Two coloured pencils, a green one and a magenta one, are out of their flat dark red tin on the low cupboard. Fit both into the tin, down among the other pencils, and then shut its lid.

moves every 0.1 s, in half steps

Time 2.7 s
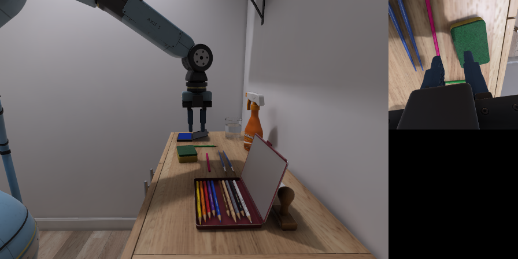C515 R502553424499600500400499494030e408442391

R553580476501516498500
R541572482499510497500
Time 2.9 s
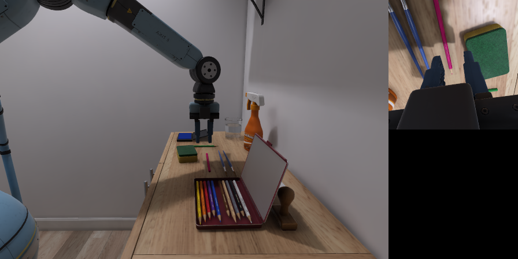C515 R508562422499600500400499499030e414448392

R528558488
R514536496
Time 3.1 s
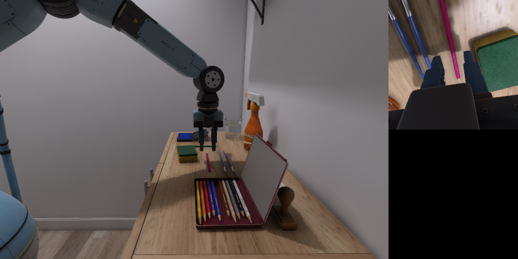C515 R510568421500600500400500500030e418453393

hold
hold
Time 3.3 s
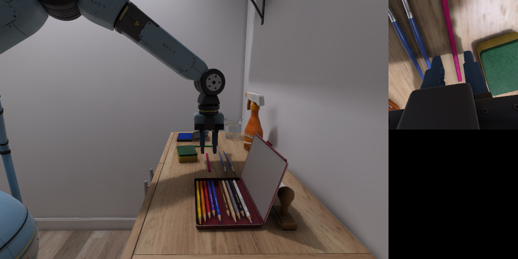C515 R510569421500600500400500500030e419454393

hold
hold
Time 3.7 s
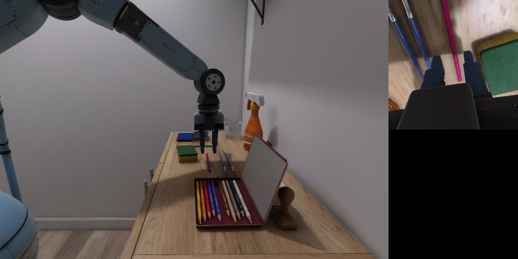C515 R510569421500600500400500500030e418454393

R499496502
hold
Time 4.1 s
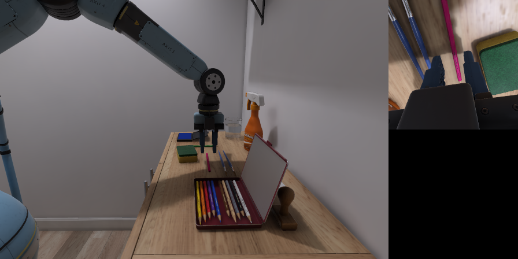C515 R510569421500600500400500500030e418454393

R500500500
R497504501
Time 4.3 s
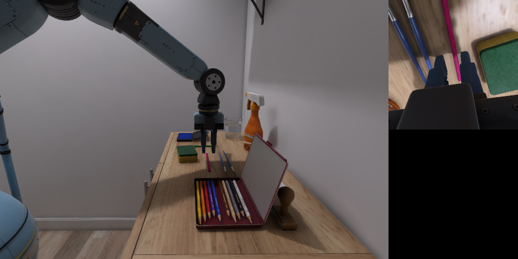C515 R510569421500600500400500500022e418454393

R497508501
R499510502
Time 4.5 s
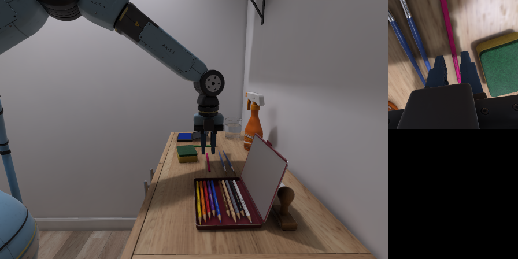C515 R510570421500600500400500500022e419454393

R499510502
R499510502
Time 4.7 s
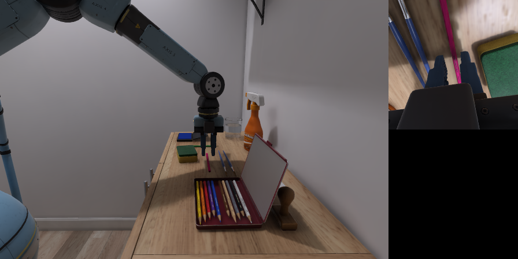C515 R510571421500600500400500500022e419455393

R497508501
R498510499
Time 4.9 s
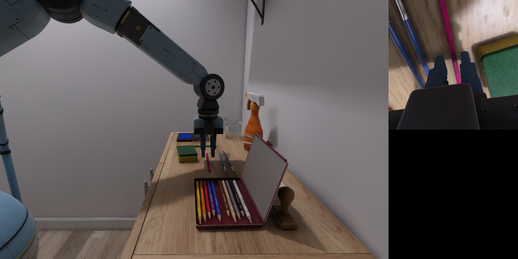C515 R510573421500600500400500500022e419456393

R500508500
R500510500
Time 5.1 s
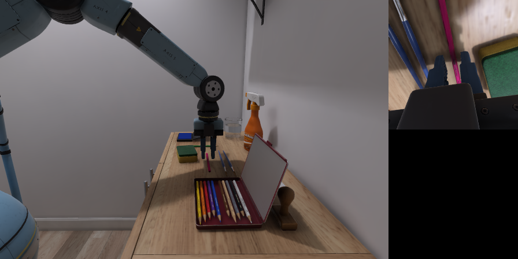C515 R510574421500600500400500500022e420456393

R499508502
R499508502
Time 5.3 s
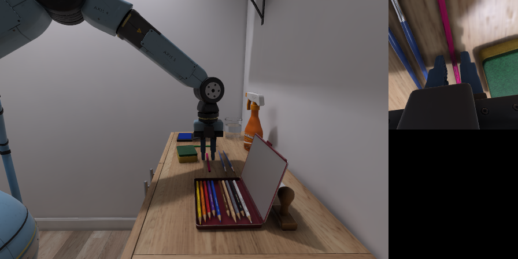C515 R510575421500600500400500500022e420457394

R500508500
R500510500
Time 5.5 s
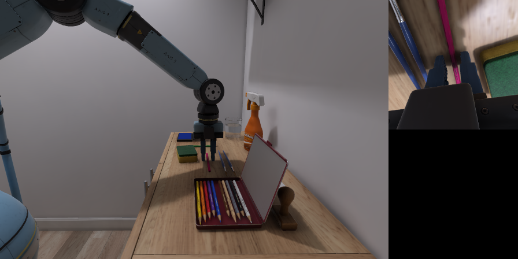C515 R510576421500600500400500500022e420457394

R500510500
R497510501
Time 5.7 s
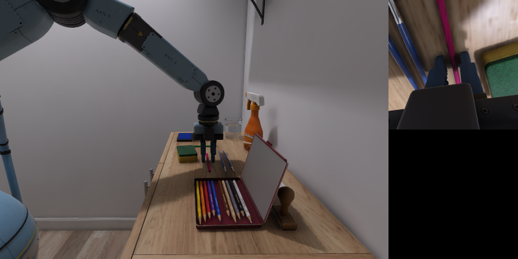C515 R510577421500600500400500500022e421458394

R498510499
R500498500
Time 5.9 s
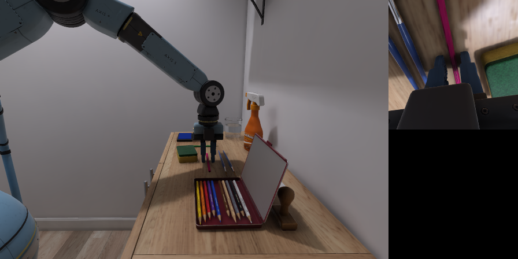C515 R510577421500600500400500500022e421458394

hold
hold
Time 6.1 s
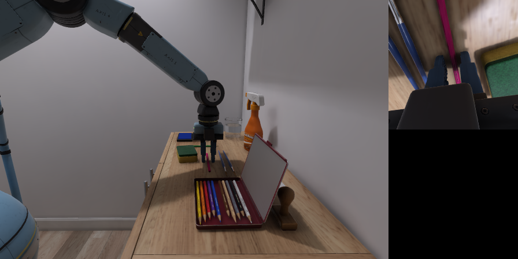C515 R510577421500600500400500500022e421458394

hold
hold
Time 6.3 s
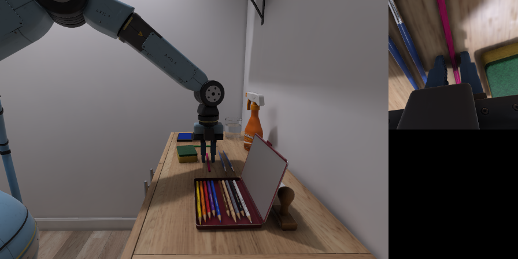C515 R510577421500600500400500500022e421458394

hold
R498496499
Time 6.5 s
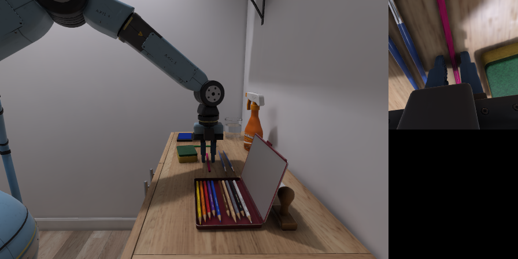C515 R510577421500600500400500500022e421458394

R498494499
R499494502
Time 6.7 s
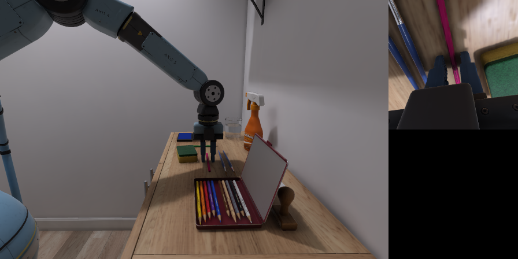C515 R510577421500600500400500500022e421458394

R499496502500500500478
hold
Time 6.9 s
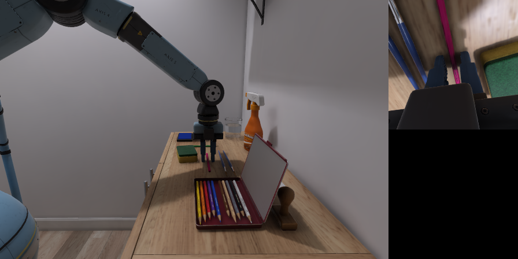C515 R510577421500600500400500500022e421458394

hold
hold
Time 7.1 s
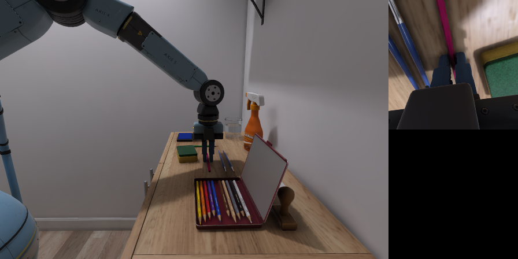C515 R510577421500600500400500500008e421458394

hold
hold
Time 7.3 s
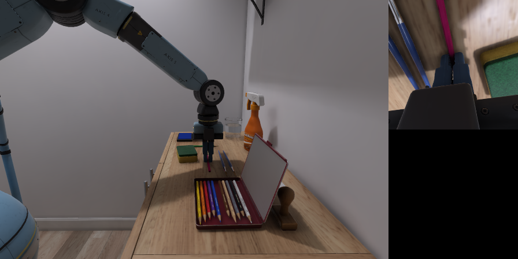C515 R510577421500600500400500500007e421458394

hold
hold
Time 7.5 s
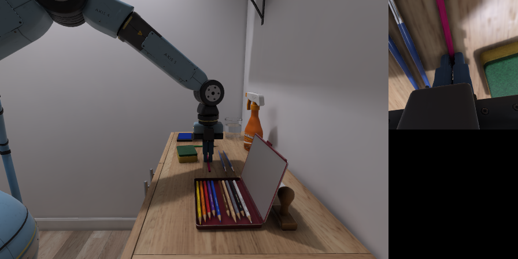C515 R510577421500600500400500500007e421458394

R500480500
R499458497
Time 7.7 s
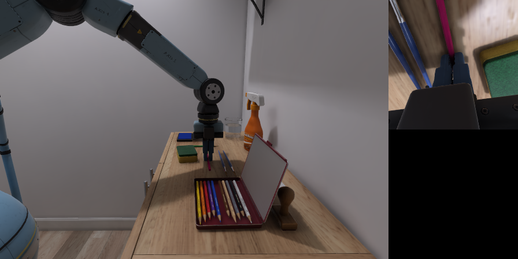C515 R510574421500600500400500500007e420457394

R500434488
R501422475
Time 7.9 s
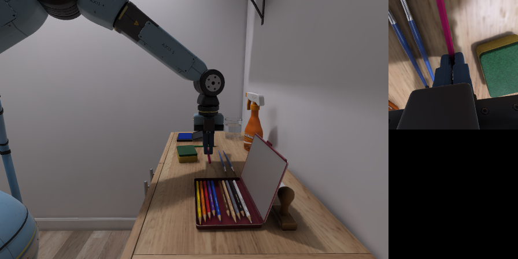C515 R510567419500600500400500500007e418454392

R499432446
R500450419
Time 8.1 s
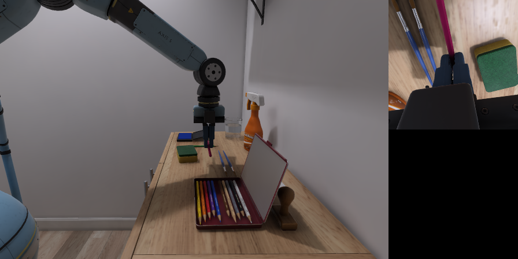C515 R510561413500600500400500500007e416449389

R502474404
R502488402499498502500
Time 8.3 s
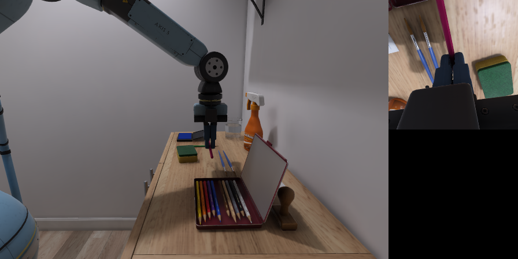C515 R510559405500600500400500500007e415446383

R500496401
R500498401500498500500
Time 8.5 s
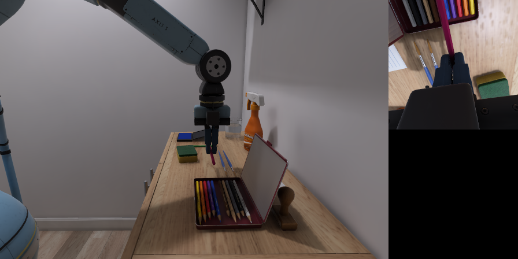C515 R510559394500600500400500499007e416444378

R501502399
R501506399
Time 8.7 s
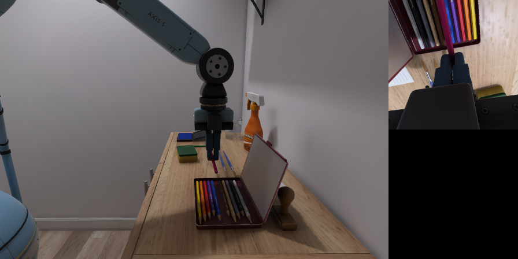C515 R511559380500600500400500498007e416443373

R501514403
R501522410
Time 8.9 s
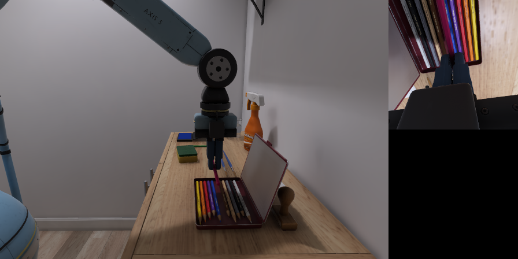C515 R511561370500600500400500498007e417442368

R500526428
R499524451
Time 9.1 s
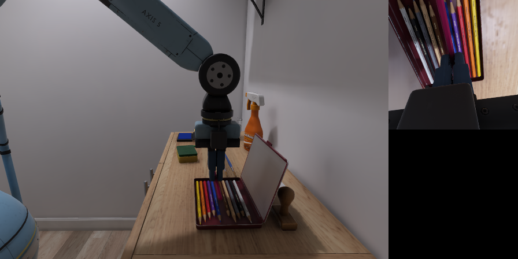C515 R511564363500600500400500498007e418443364

R500512477500498500500
R500502493
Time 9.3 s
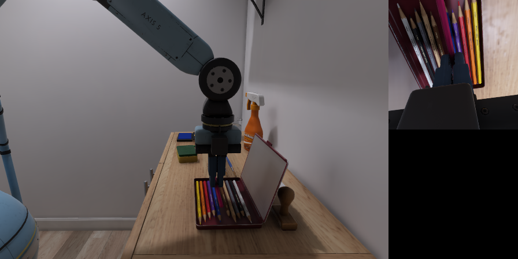C515 R511566361500600500400500497007e419444362

hold
hold
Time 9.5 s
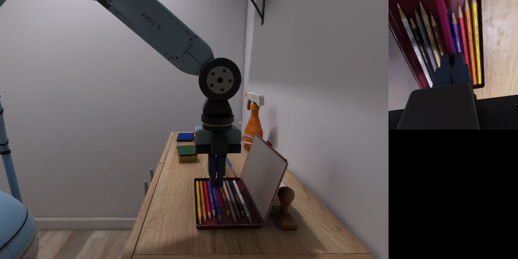C515 R511566361500600500400500497007e419444362

R506512506
R511526509
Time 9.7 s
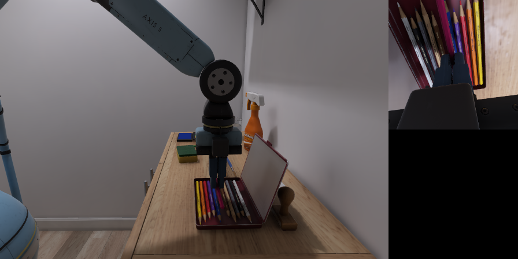C515 R512568362500600500400500497007e420445363

R511536509
R508532507
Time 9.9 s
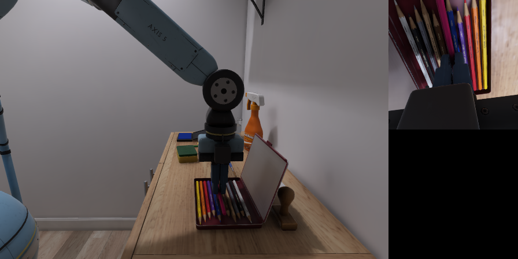C515 R513572362500600500400500497007e422447363

R505526503
R503516502
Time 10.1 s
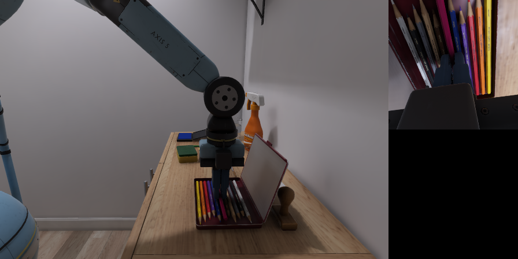C515 R513575363500600500400500497007e424449363

R507506500
R513498501
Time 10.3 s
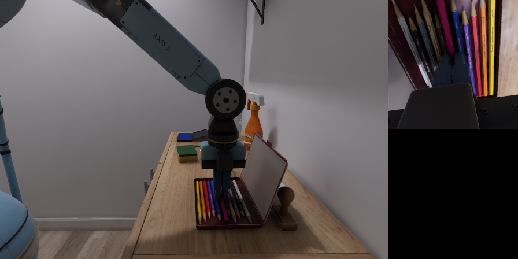C515 R515575363500600500400500497007e425450363

R516498500
R515498502
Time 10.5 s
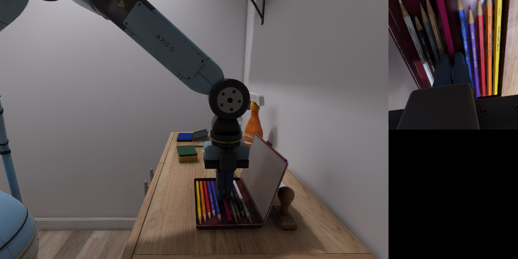C515 R516575363500600500400500497007e426452363

R512498500
R506498501
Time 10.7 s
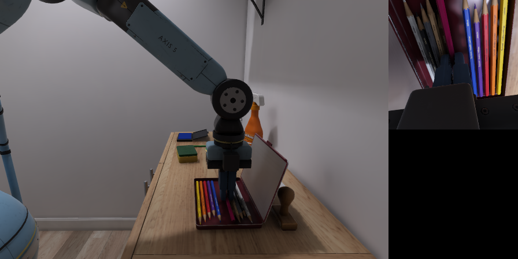C515 R517575363500600500400500497007e426453363

R499496502
R495496501500500500510
